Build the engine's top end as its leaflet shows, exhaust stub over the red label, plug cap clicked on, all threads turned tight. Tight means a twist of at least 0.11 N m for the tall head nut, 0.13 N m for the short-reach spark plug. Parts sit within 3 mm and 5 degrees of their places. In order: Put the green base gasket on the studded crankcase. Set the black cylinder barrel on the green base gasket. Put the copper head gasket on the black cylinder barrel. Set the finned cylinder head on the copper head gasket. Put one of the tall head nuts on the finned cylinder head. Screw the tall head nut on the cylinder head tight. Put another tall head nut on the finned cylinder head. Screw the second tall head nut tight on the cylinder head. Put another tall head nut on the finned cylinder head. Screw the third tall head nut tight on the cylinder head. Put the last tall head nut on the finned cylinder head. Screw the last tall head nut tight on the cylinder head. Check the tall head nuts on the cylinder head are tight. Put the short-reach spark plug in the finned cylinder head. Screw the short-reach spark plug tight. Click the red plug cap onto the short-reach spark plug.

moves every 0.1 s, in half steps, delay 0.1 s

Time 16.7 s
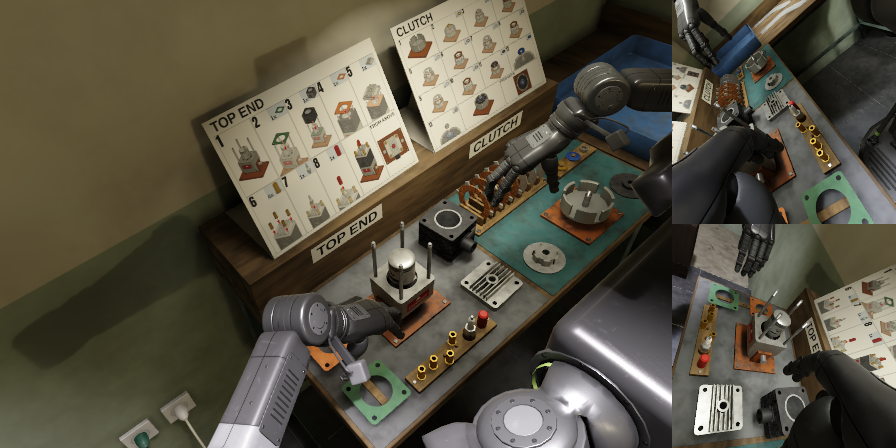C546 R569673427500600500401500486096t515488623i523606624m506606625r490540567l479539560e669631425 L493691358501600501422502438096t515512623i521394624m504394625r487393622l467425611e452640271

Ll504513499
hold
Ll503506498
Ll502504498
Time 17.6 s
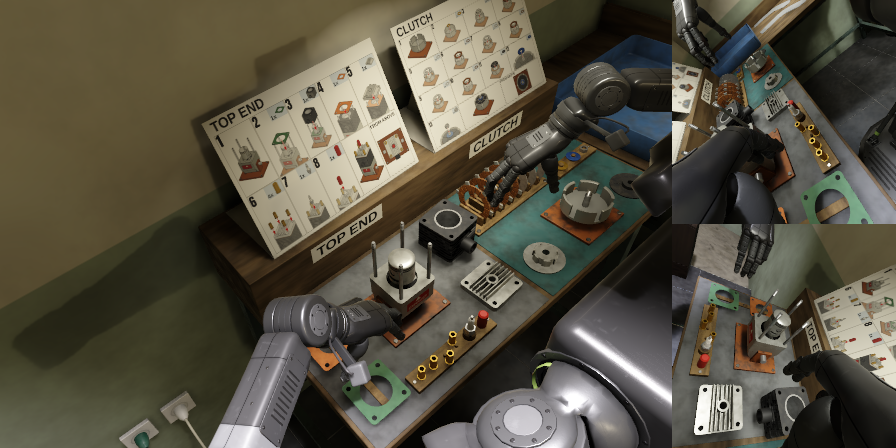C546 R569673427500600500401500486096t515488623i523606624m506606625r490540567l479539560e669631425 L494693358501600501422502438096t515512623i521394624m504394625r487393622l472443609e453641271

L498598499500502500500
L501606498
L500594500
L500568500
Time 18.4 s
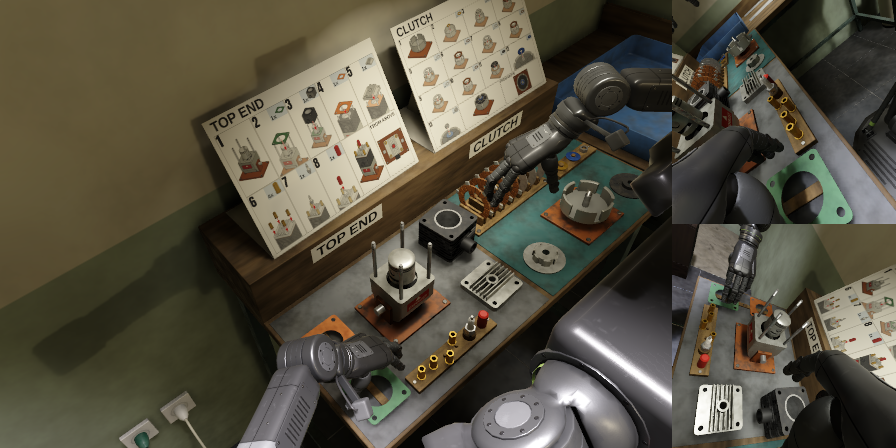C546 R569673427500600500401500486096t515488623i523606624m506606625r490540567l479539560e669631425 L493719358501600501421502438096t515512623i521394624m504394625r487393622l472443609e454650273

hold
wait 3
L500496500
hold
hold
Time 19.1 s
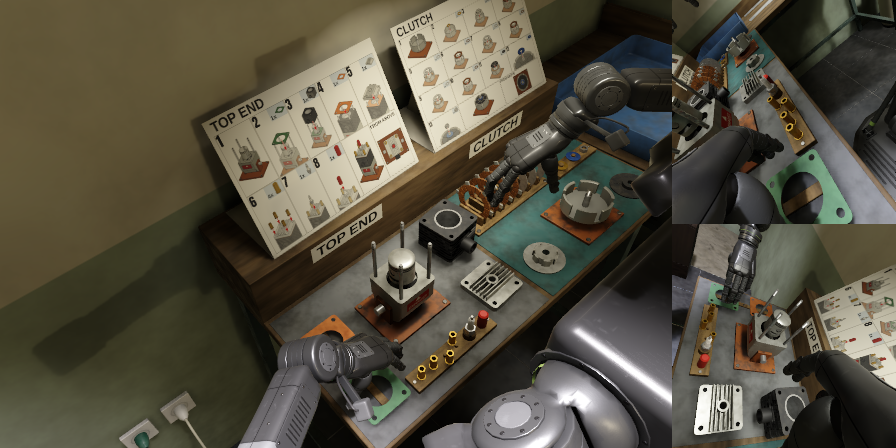C546 R569673427500600500401500486096t515488623i523606624m506606625r490540567l479539560e669631425 L494718358501600501421502438096t515512623i521394624m504394625r487393622l472443609e454650273

hold
L499512502
L499526504
L501544506
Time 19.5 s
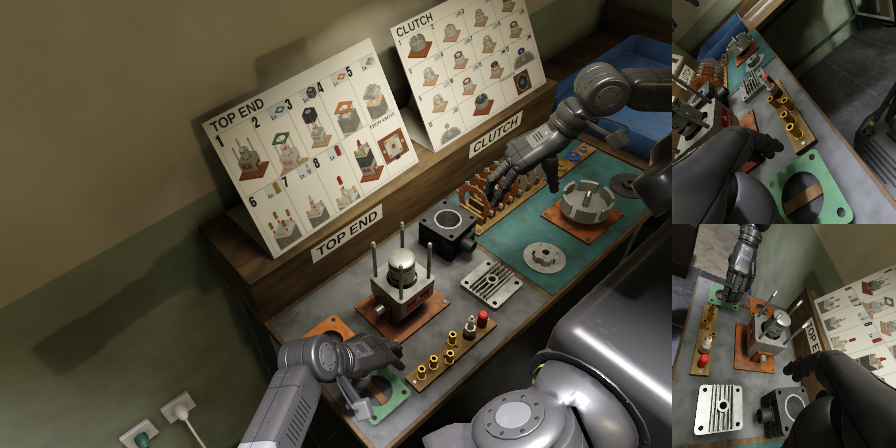C546 R569673427500600500401500486096t515488623i523606624m506606625r490540567l479539560e669631425 L493719358501600501421502438096t515512623i521394624m504394625r487393622l472443609e454650273

L500550503
L500544500
L500530500
hold
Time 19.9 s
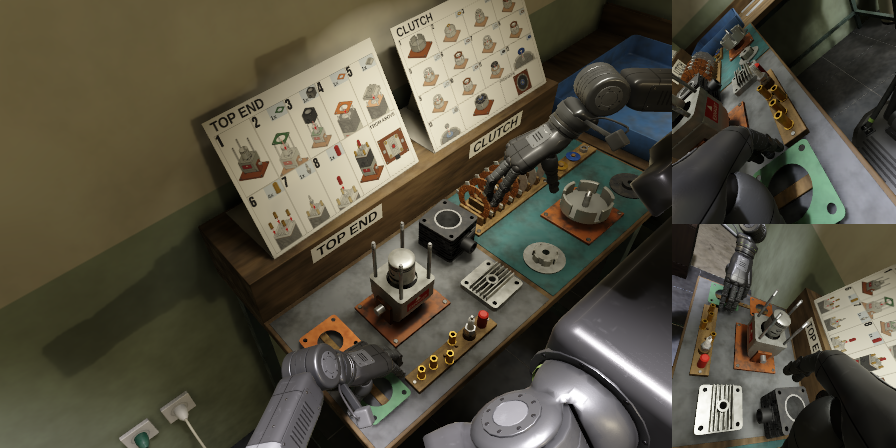C546 R569673427500600500401500486096t515488623i523606624m506606625r490540567l479539560e669631425 L494728359501600501421502438096t515512623i521394624m504394625r487393622l472443609e455654275

hold
hold
Lt501494501i500498499m500506500r500503500
Li501497499
Lt501493501m500505500r500503500
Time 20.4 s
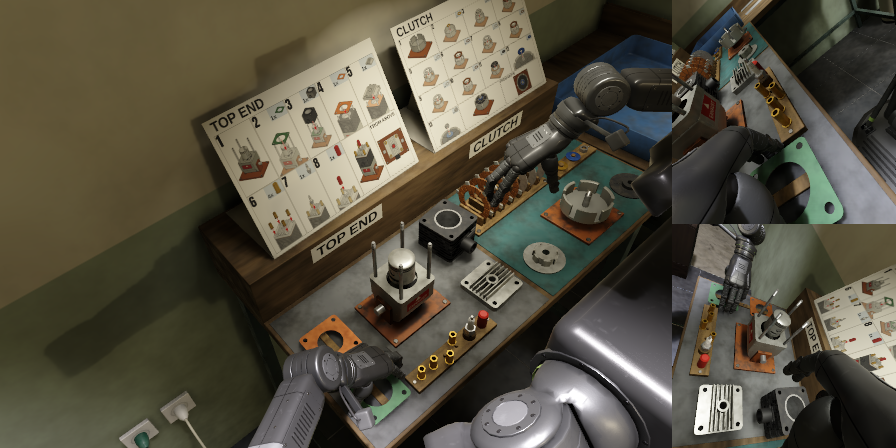C546 R569673427500600500401500486096t515488623i523606624m506606625r490540567l479539560e669631425 L494729359501600501421502438096t516509624i521395624m504397625r487395622l472443609e455655276

Lt501491500i501496498r500503500
Lt501491500i501496498m500503500r500503500
Lt501490500m500505500r500503500
Lt501486500m500507500r500504500
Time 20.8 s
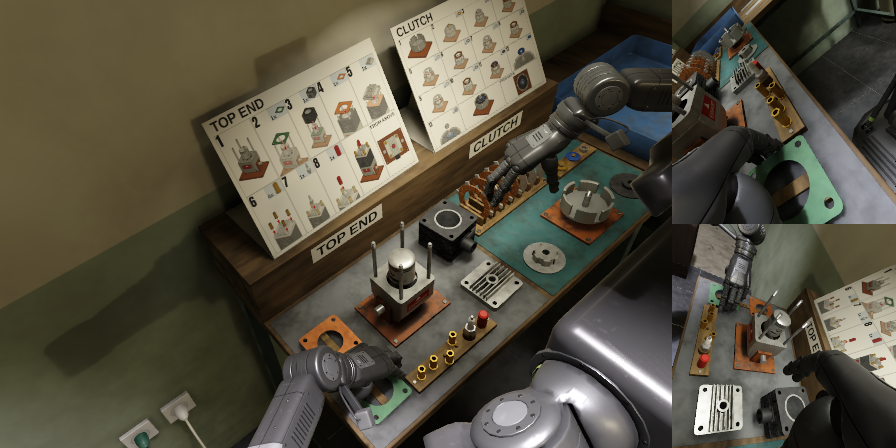C546 R569673427500600500401500486096t515488623i523606624m506606625r490540567l479539560e669631425 L493729359501600501421502438092t518503624i521393623m504398625r487397621l472443609e455655276

Lt500483500m500509500r500506501
Lt499482501r500508501
Lt497481501m501509501r501509501l500500501
hold
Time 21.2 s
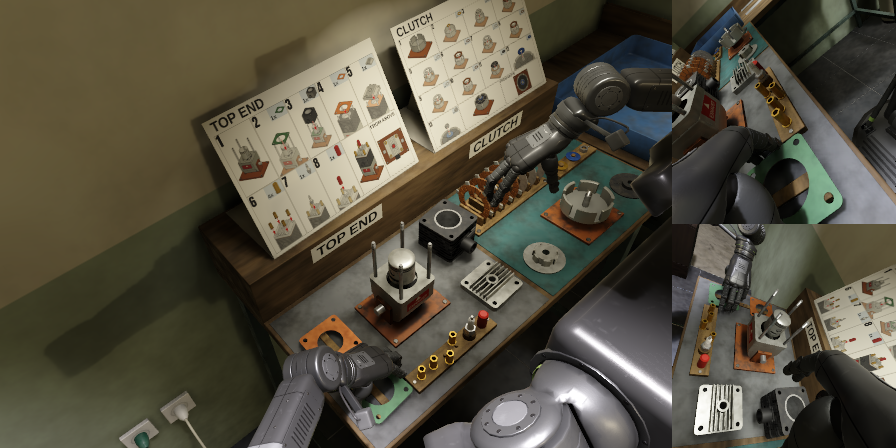C546 R569673427500600500401500486096t515488623i523606624m506606625r490540567l479539560e669631425 L493729359501600501421502438091t520500624i521391623m503398625r487398621l473443609e455655276

hold
Lt495497501i501501501r500502501l500499500
L501494498t494496501r501503501l499498500
L501484498t494493501r501505502l499497500e496486499
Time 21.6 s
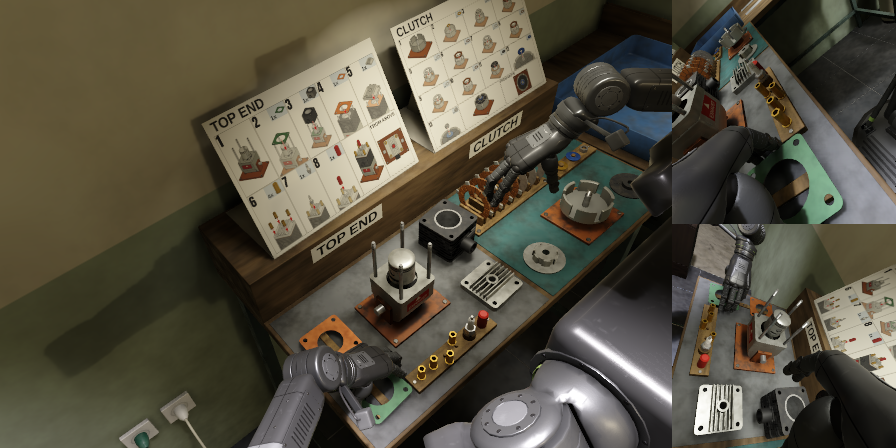C546 R569673427500600500401500486096t515488623i523606624m506606625r490540567l479539560e669631425 L494729359501600501421502438092t517503624i522391623m504400625r487398621l473443610e455655276

L498462499t496487500m500505500r501506502l500500499
L498438499t498484500i501501500r501506502
L500414500t498483500m500505500r500507501
L501394498
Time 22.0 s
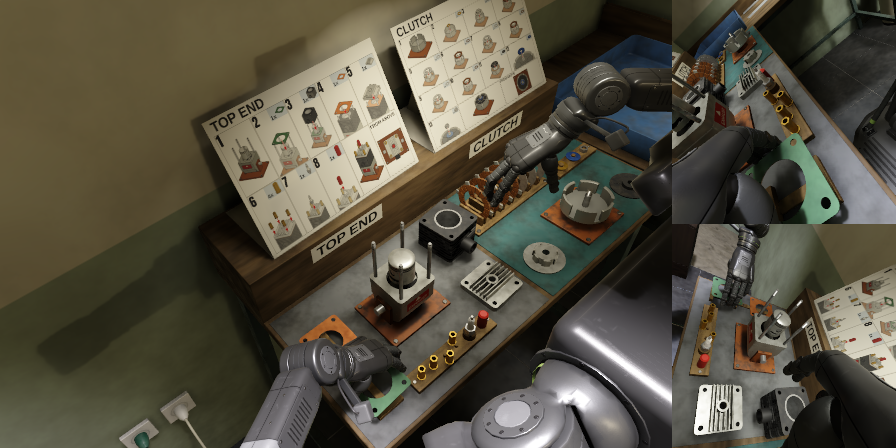C546 R569673427500600500401500486096t515488623i523606624m506606625r490540567l479539560e669631425 L493721359501600501421502438090t514502624i522392623m504402625r488399622l472443609e454652275

L500380500
L500374500
L502374507
L505380517
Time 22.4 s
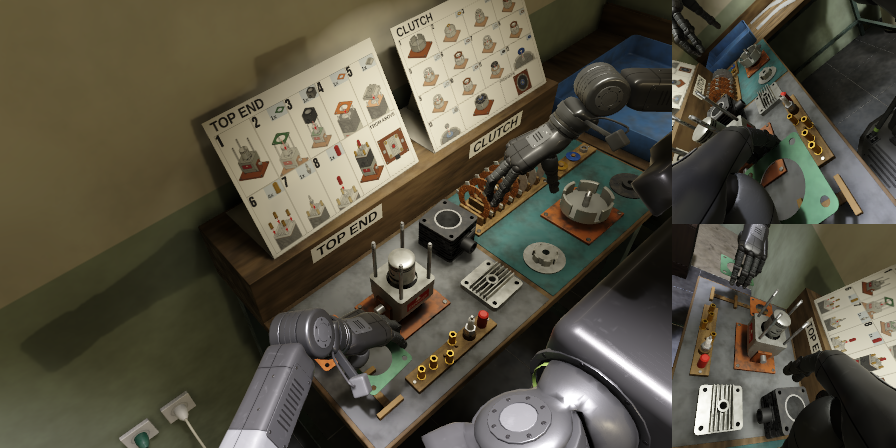C546 R569673427500600500401500486096t515488623i523606624m506606625r490540567l479539560e669631425 L494699359501600501421502438089t514501624i522391623m504402625r487399622l472443609e453644272

L511386534e485470545
L520400559
L527422582
L535446601
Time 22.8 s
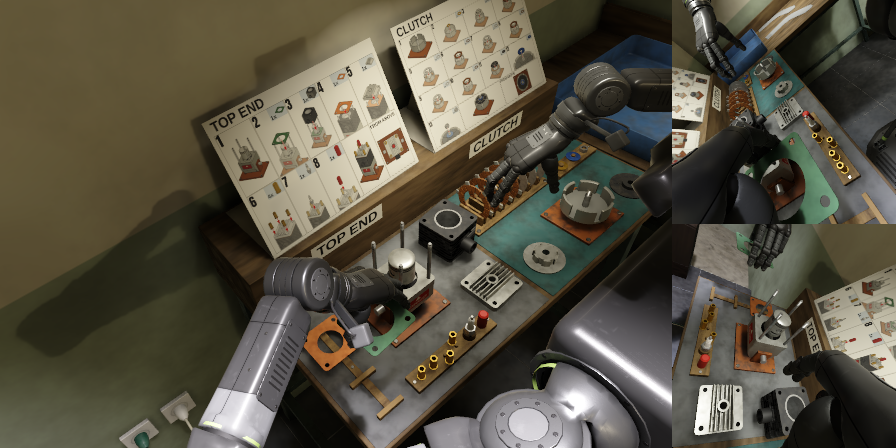C546 R569673427500600500401500486096t515488623i523606624m506606625r490540567l479539560e669631425 L496678367501600501421502438089t514501624i522391623m504402625r487399622l472443609e450639279

L538464611
L541480613
L541488613e518498623
L541492613e526494619
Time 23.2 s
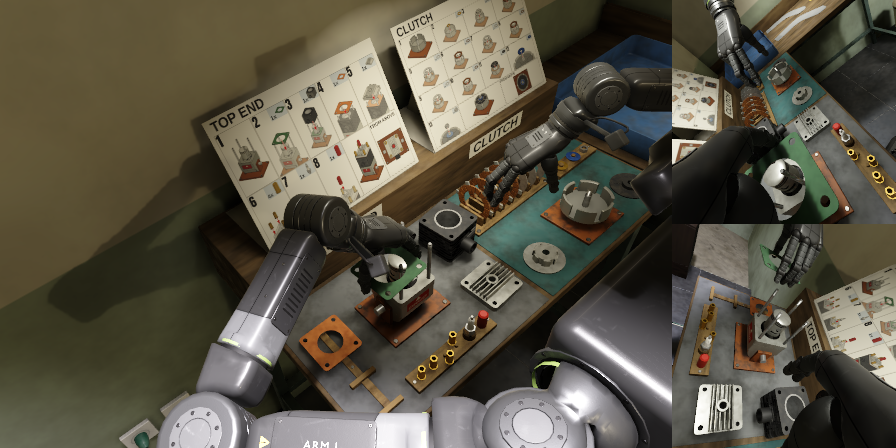C546 R569673427500600500401500486096t515488623i523606624m506606625r490540567l479539560e669631425 L503672388501600500421501438089t514501624i522391623m504402625r487399622l472443609e450639303

L535500601e528494601
L528514578
L516526548
L507528521
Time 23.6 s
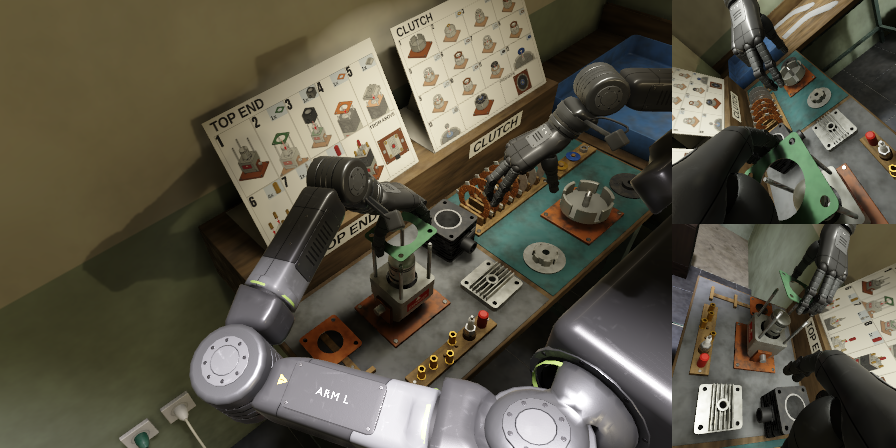C546 R569673427500600500401500486096t515488623i523606624m506606625r490540567l479539560e669631425 L510673406501600500421501438089t514501624i522391623m504402625r487399622l472443609e455638323

L500522503
hold
hold
hold
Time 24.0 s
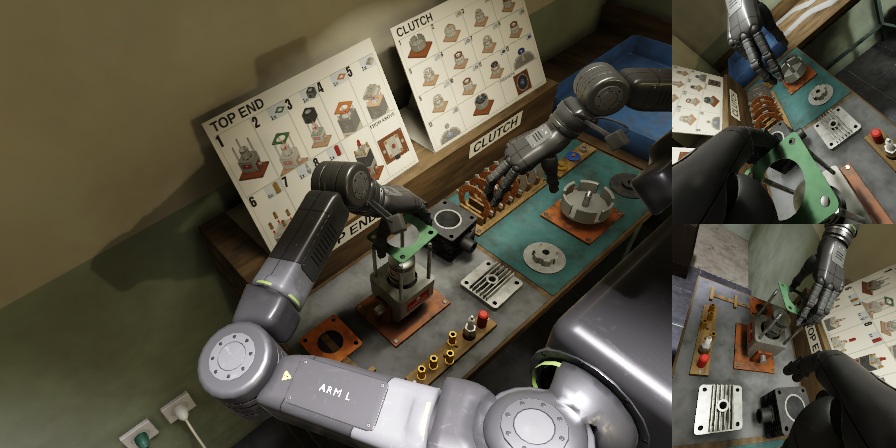C546 R569673427500600500401500486096t515488623i523606624m506606625r490540567l479539560e669631425 L510677407501600501421501438089t514501624i522391623m504402625r487399622l472443609e456641325

hold
hold
hold
L499498494
hold
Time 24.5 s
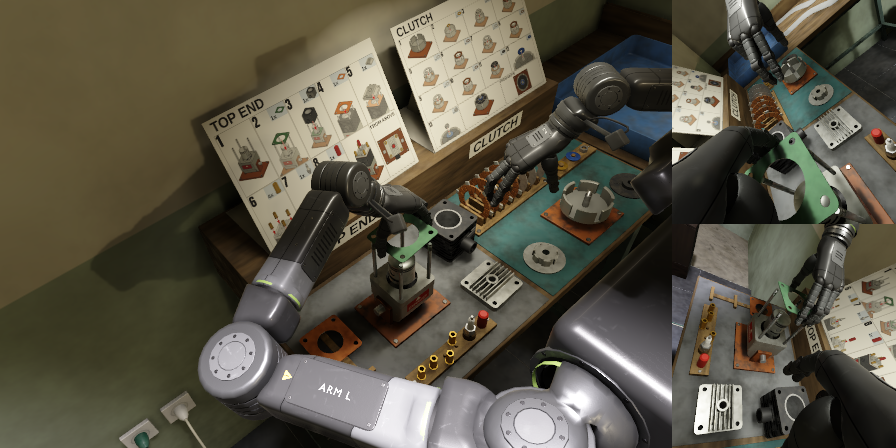C546 R569673427500600500401500486096t515488623i523606624m506606625r490540567l479539560e669631425 L510677408501600501421501438089t514501624i522391623m504402625r487399622l472443609e456641325

L499498494
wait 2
L498498496500502503500
L499500494499504504500
L499500494498504509500
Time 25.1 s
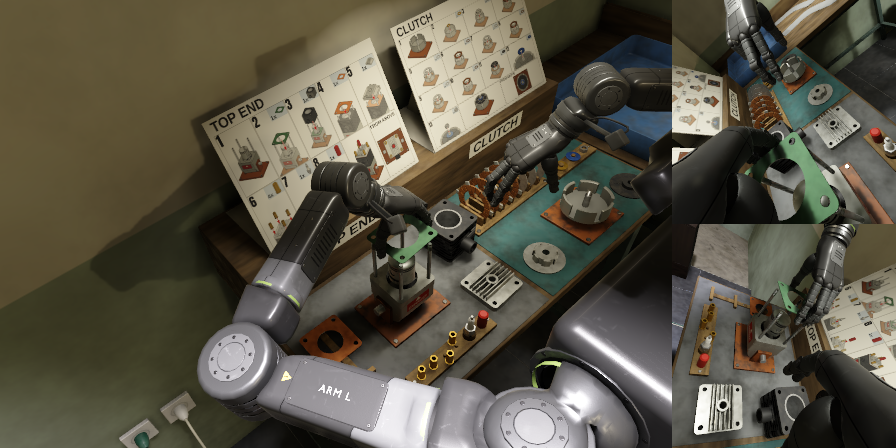C546 R569673427500600500401500486096t515488623i523606624m506606625r490540567l479539560e669631425 L510677407500600501421501439089t514501624i522391623m504402625r487399622l472443609e456640325

L499502494500504510500
L499500494500504510500
L499502494499504507500
L499504494499504504500
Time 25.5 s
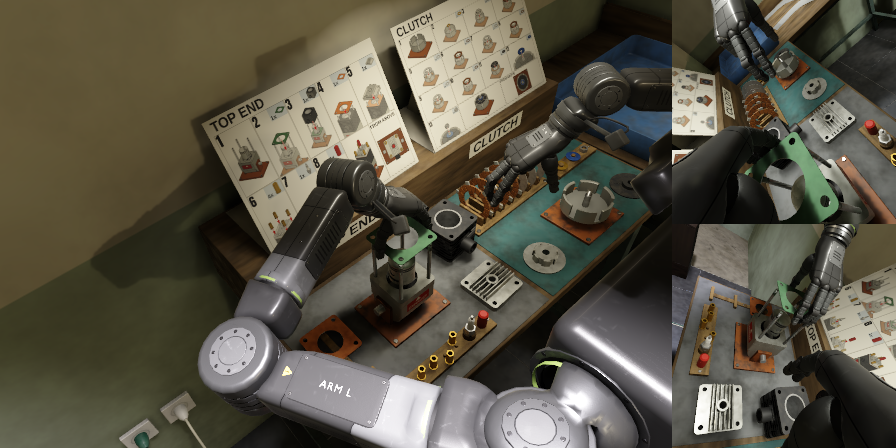C546 R569673427500600500401500486096t515488623i523606624m506606625r490540567l479539560e669631425 L510678407494600500419496441089t514501624i522391623m504402625r487399622l472443609e456639326

L498510496
L500514497
L500518497
L501530496
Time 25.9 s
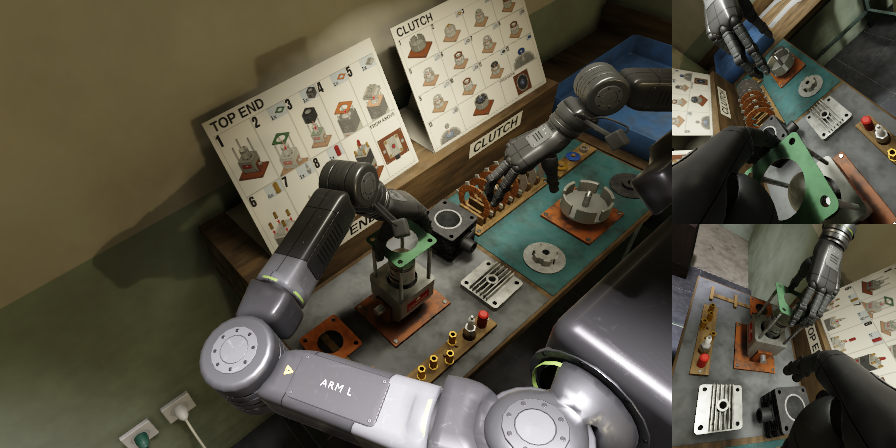C546 R569673427500600500401500486096t515488623i523606624m506606625r490540567l479539560e669631425 L510680407493600500419494442089t514501624i522391623m504402625r487399622l472443609e457640326

L498542496
L498550496
L500552497
L500554497
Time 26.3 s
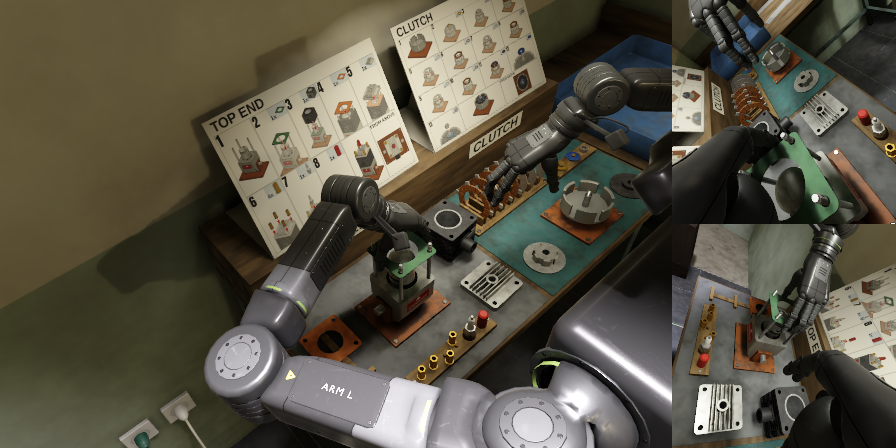C546 R569673427500600500401500486096t515488623i523606624m506606625r490540567l479539560e669631425 L510688406493600500419494442089t514501624i522391623m504402625r487399622l472443609e457644326

L500554497e504522495
L500550497e504518498
L500544497
L500534497
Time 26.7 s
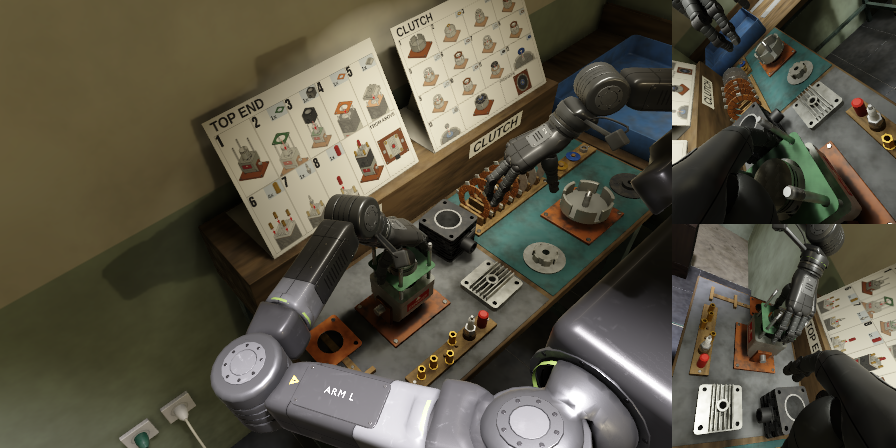C546 R569673427500600500401500486096t515488623i523606624m506606625r490540567l479539560e669631425 L510698406493600500419494442089t514501624i522391623m504402625r487399622l472443609e458648325

L498522496
hold
hold
Lt497495501r500502499l501502500
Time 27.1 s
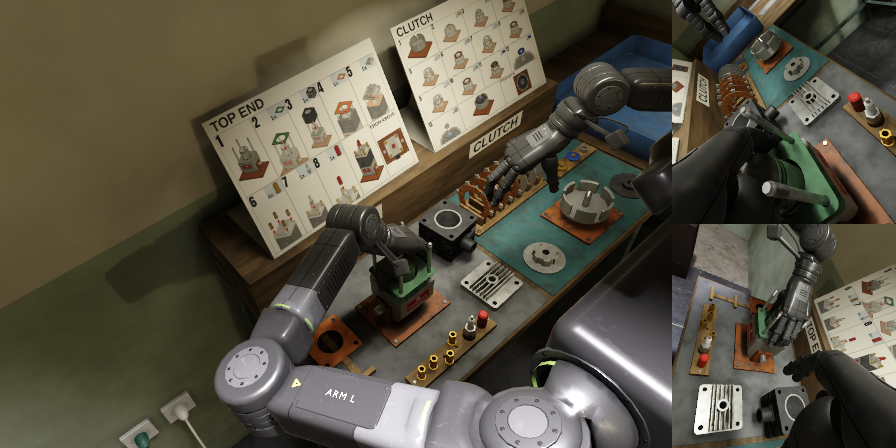C546 R569673427500600500401500486096t515488623i523606624m506606625r490540567l479539560e669631425 L510702406493600500419495442089t514501624i522391623m504402625r487399622l472443609e459650325

L500500497t498493501r501501499l501503500
Lt498490502l501503500
Lt499501501i498504501m500492499r501498501
Lt499498502i497504502m500491499r500501501l500500501
Li496504502m500491499r499502502l499498501
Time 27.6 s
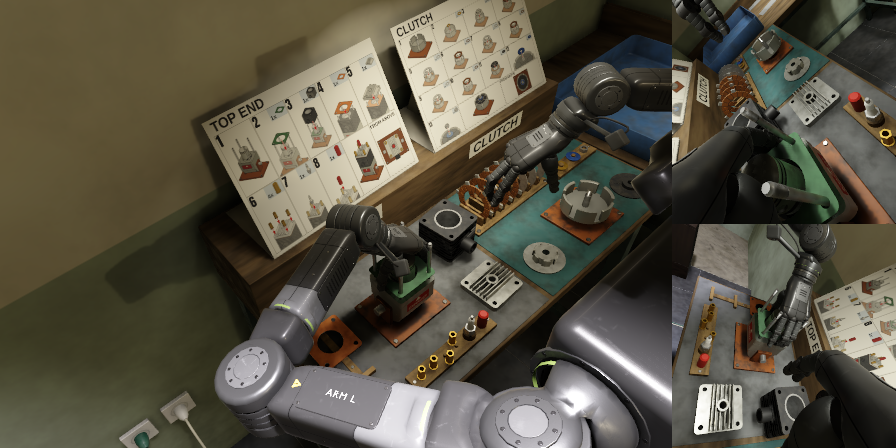C546 R569673427500600500401500486096t515488623i523606624m506606625r490540567l479539560e669631425 L510702406493600500419495442091t513502625i522392623m504401625r488397621l473446609e459651325

Lt498503500m500495500r499502502
Lt496514495i500504502m500499501
Lt495521491i503504502m500501501r500498500l500499500
Lt498515494i505505502m500502501r500495499
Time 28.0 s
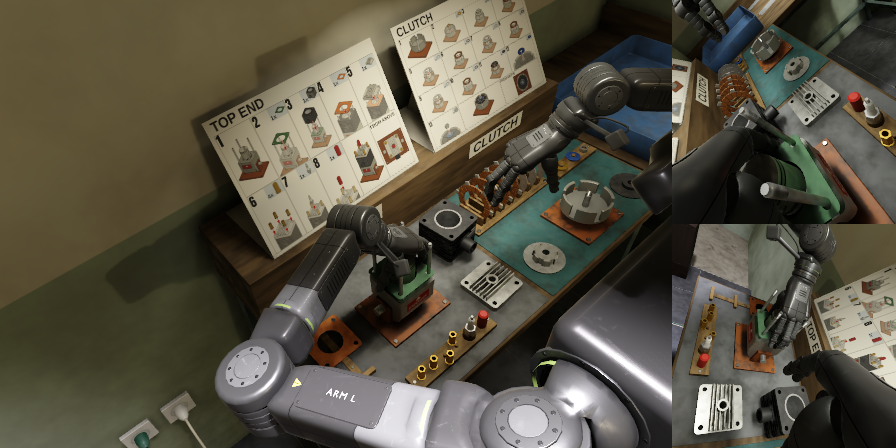C546 R569673427500600500401500486096t515488623i523606624m506606625r490540567l479539560e669631425 L510702406493600500419494442096t511508624i519392623m504392625r487398623l472444610e459651325

Lt501502499i505506502
Lt503494503i504504502m500501500r500498499
Lt502493503i501504501
Li498504501
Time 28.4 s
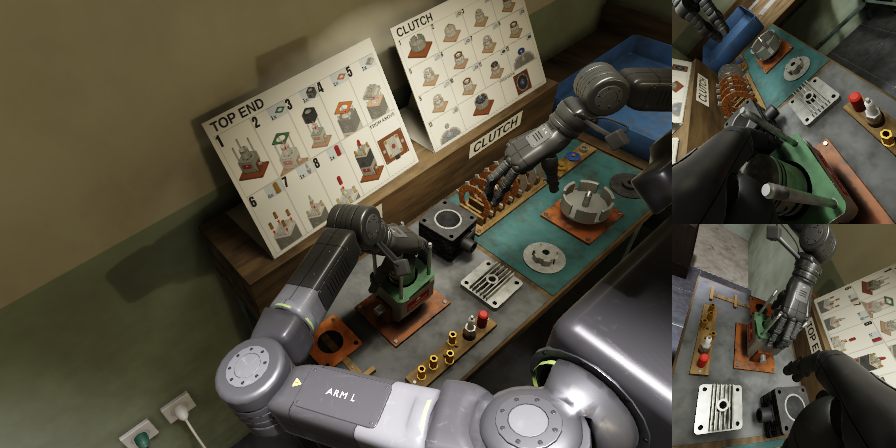C546 R569673427500600500401500486096t515488623i523606624m506606625r490540567l479539560e669631425 L510702407493600500419494442096t511519620i524393624m504394625r487393622l473443610e459651325

Li495505502
Li495505501
R497498498 L494498495
R490504503500496500500 L494490495
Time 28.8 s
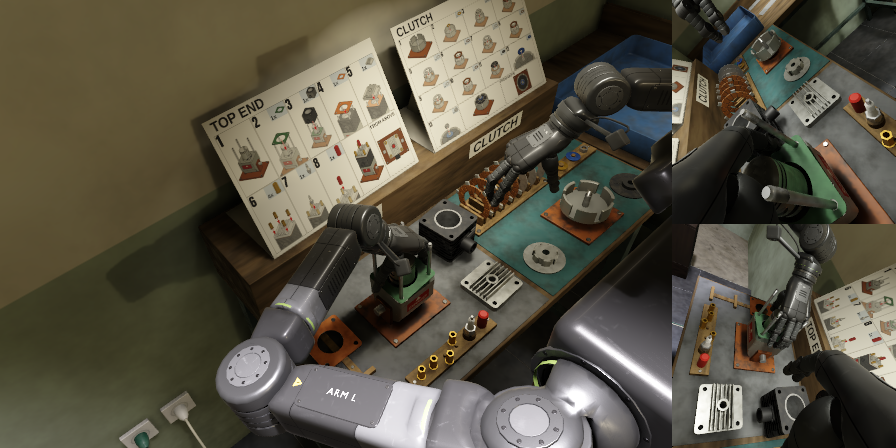C546 R570673427500600500401500486096t515488623i523606624m506606625r490540567l479539560e669631425 L510702406493600500419494442096t511515622i520394624m504394625r487393622l472443610e459651325

R480514512500492500500 L495476493
R461532528500482500500 L495454491i500505502
R442546541502472501500 L494430488i500505502
R428556550502460501500 L491406483
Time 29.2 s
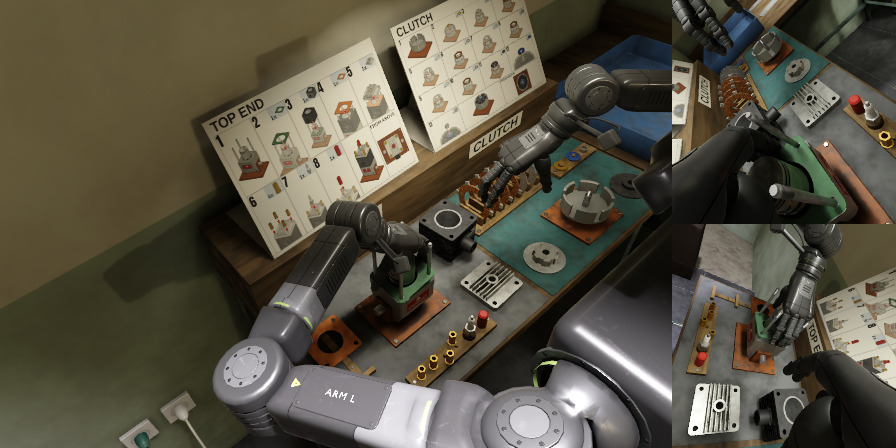C546 R566676430500600499402500480096t515488623i523606624m506606625r490540567l479539560e665633428 L510699406493600500419494442096t512515622i518394624m504393625r487393622l473443610e458649324

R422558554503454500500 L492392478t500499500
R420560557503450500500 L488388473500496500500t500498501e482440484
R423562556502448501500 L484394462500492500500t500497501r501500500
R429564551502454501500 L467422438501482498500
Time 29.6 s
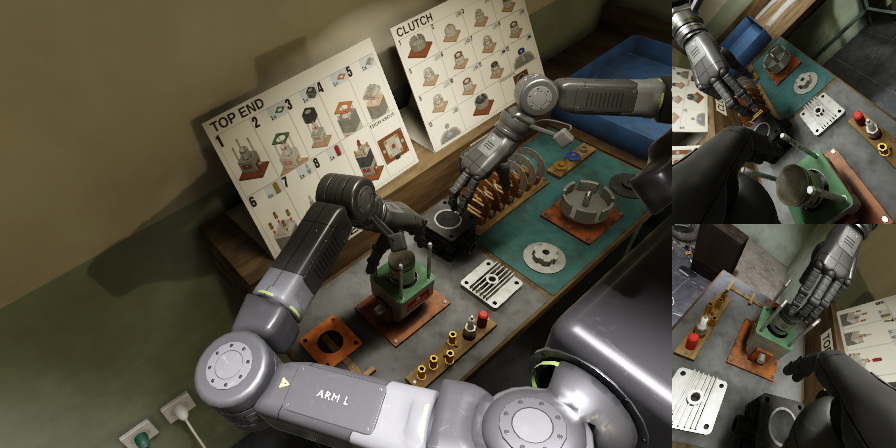C546 R552687440500600500411500454096t515488623i523606624m506606625r490540567l479539560e647640437 L508680402493600500419494442096t512514622i519399626m504394625r487393622l472443610e455640322

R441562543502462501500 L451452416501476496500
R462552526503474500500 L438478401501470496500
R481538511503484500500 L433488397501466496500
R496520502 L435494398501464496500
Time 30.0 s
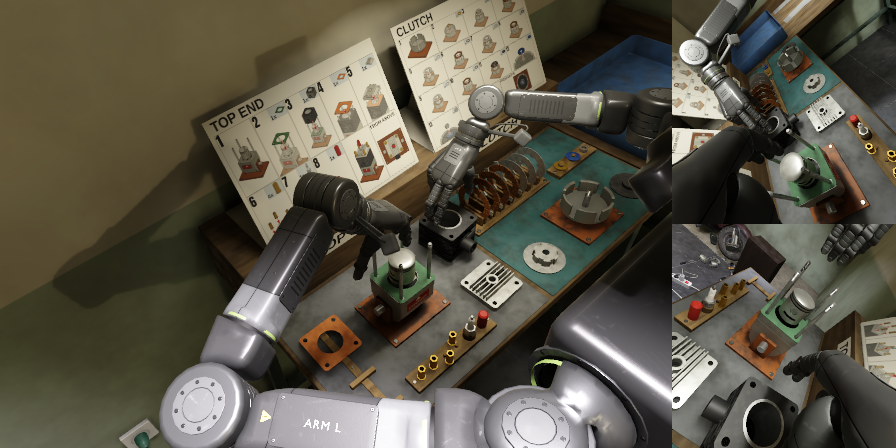C546 R540699449500600499426500432096t515488623i523606624m506606625r490540567l479539560e627648440 L500669389495600500428496431096t512511623i519399626m504394625r488393622l472443610e450635306

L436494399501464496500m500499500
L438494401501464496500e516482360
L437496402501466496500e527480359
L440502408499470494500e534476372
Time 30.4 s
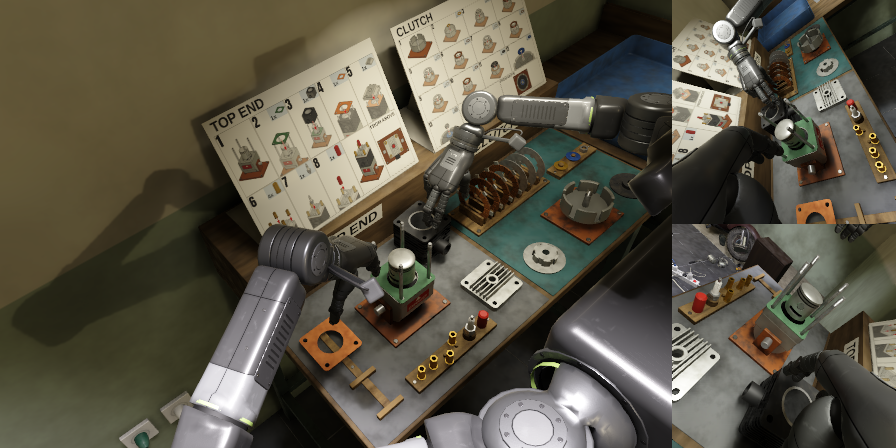C546 R540702449500600500428500430096t515488623i523606624m506606625r490540567l479539560e626649440 L487668370497600500446499416096t512511623i519399626m504394625r488393622l472443610e450633279

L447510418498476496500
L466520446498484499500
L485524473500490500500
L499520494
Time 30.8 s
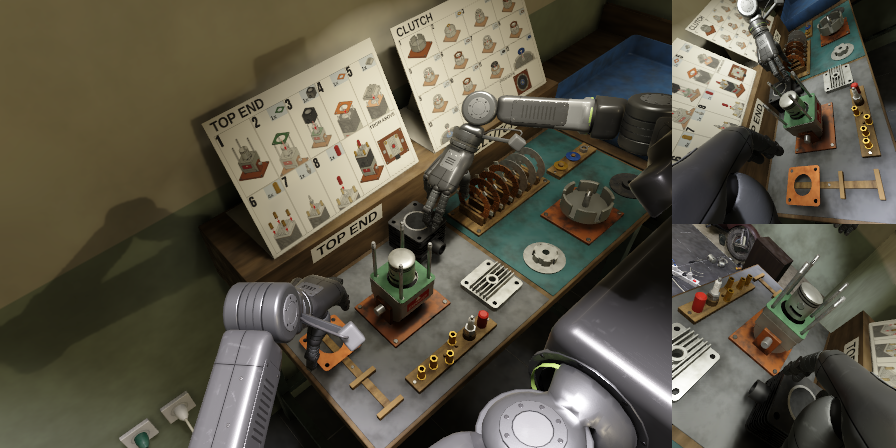C546 R540702449500600501428500430096t515488623i523606624m506606625r490540567l479539560e626649440 L477670355500600500461500408096t512511623i519399626m504393625r488393622l472443610e456630257

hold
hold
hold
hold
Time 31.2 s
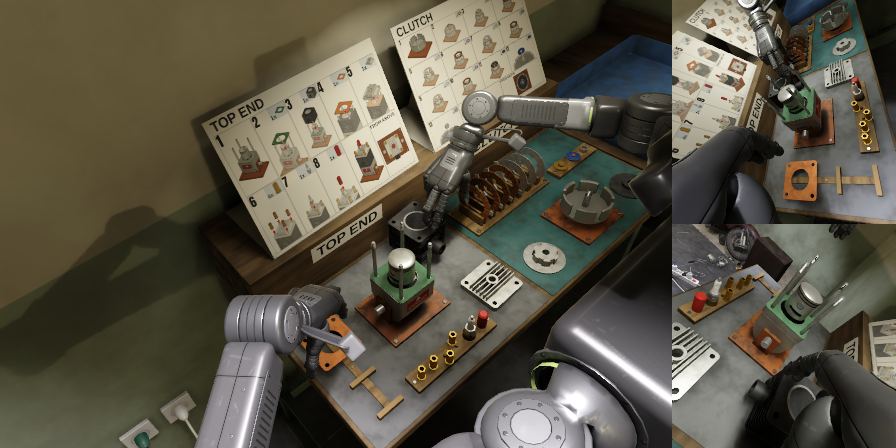C546 R540702449500600501428500430096t515488623i523606624m506606625r490540567l479539560e626649440 L477673354500600500463500407096t512511623i519399626m504393625r488393622l472443610e457630256

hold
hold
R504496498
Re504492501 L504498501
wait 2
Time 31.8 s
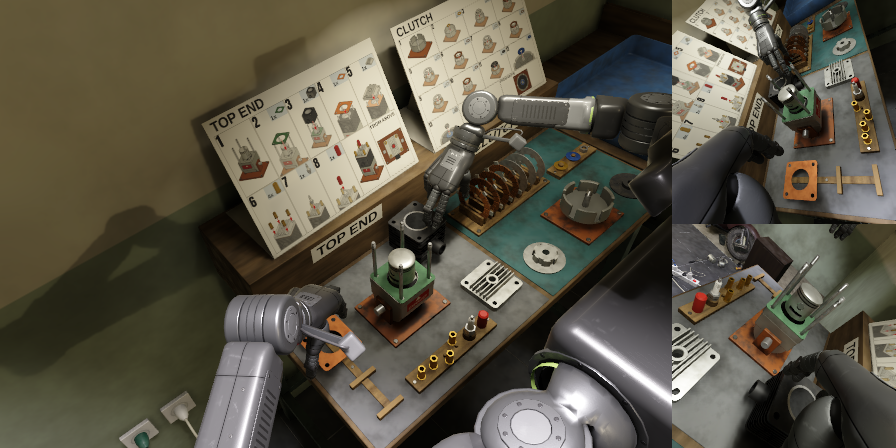C546 R540702449500600501428500430096t515488623i523606624m506606625r490540567l479539560e626648440 L477673354500600500463500407096t512511623i519399626m504393625r488393622l472443610e457630256

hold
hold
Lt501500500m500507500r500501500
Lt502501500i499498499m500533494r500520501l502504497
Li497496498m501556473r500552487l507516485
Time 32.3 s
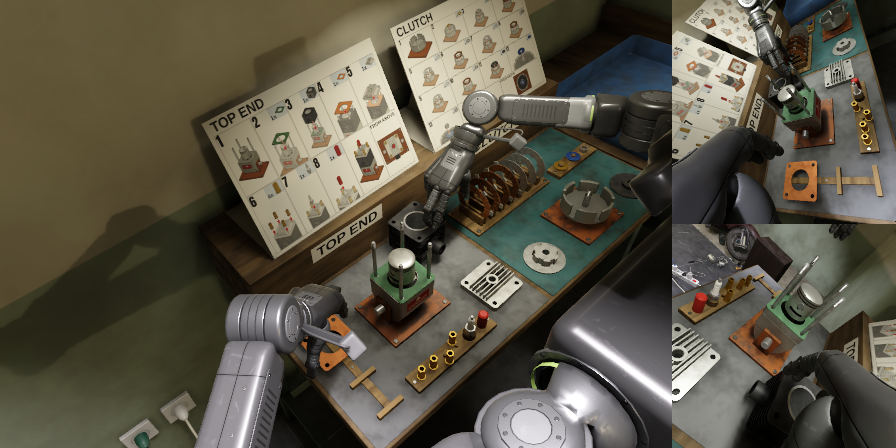C546 R540702449500600501428500430096t515488623i523606624m506606625r490540567l479539560e626648440 L477673355500600500463500407096t512511623i519399626m504398625r488395622l473443609e457630256

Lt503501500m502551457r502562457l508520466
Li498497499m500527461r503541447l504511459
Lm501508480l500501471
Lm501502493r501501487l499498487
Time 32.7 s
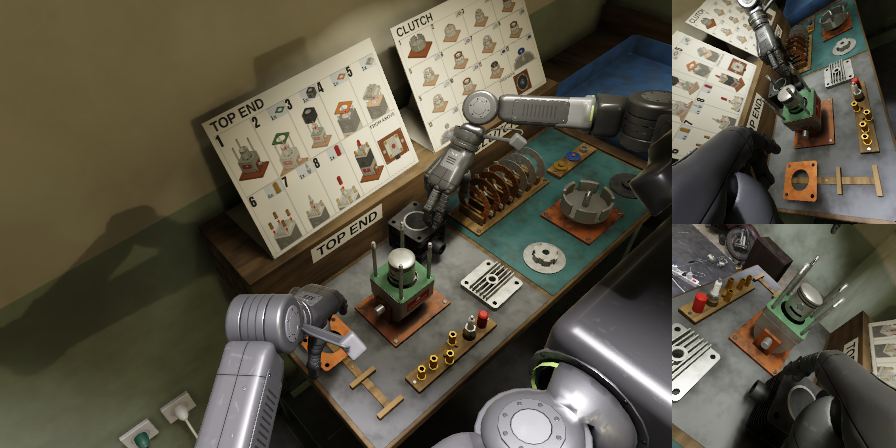C546 R540702449500600501428500430096t515488623i523606624m506606625r490540567l479539560e626648440 L477673355500600500463500407073t515512623i516394624m505456582r490460576l480463569e457630256

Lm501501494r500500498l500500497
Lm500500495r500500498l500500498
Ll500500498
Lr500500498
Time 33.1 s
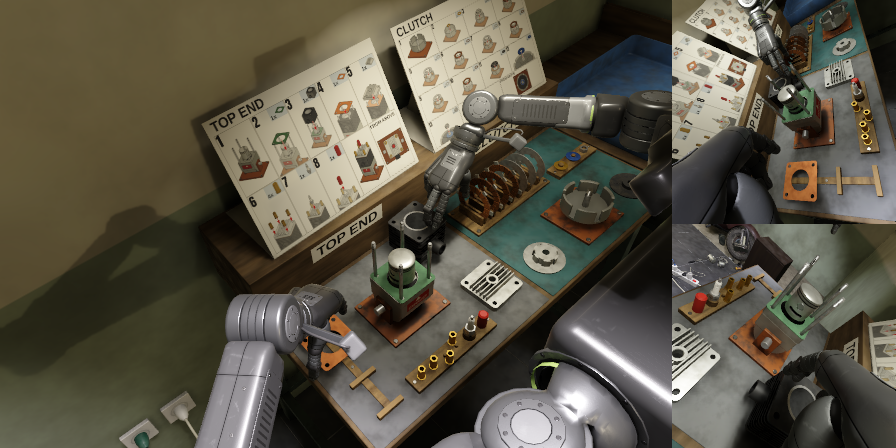C546 R540702449500600501428500430096t515488623i523606624m506606625r490540567l479539560e626648440 L477673355500600500463500407072t515512623i516394624m506457575r490460569l479462562e457630256

Lr500500498l500500499
Ll500500499
hold
Ll500499499
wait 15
R493496499 Lt500491502i500503501
R480492500 Lt500486502i500508502
R454484500 Lt500485500i500511502
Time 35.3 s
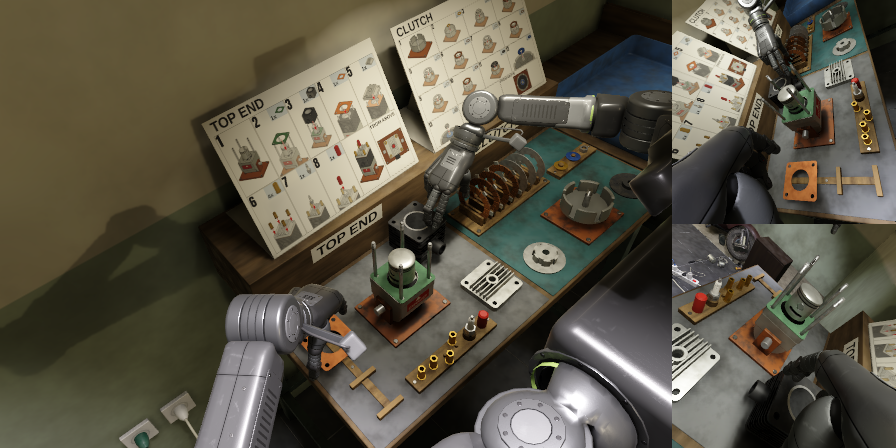C546 R540702449500600501428500430096t515488623i523606624m506606625r490540567l479539560e626648440 L477673355500600500463500407070t515511623i516395624m506456574r490460566l479461560e457630256

R436480501 L500500500t499488494i499513499
R426486500 Lt500489487i500511494
R432496500 Lt501489484i500510488
R454508500 L502500497t501490488i501511484
